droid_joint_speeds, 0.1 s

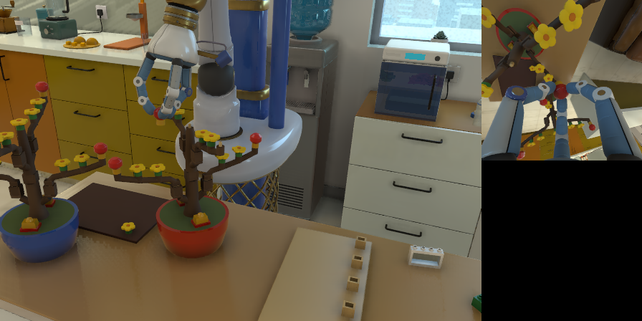R joints -21 16 1 82 -14 68 40, 558 133 330, 30 -12 -95, 92 -24 32, 19, tips 0 -19 145, 14 8 144, -15 9 144. Torso joints 503. Base. Camera 1198 559 585, -84 -35 -42, -39 92 1

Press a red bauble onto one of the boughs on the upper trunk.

[-0.34, 0.43, 0.09, -0.75, -0.11, 0.42, 0.34, 0.97, 0.000, 0.000, 0.000, 0.000, 0.000, 0.000, 0.000, 0.000, 0.000, 0.000, 0.000, 0.000, 0.00]
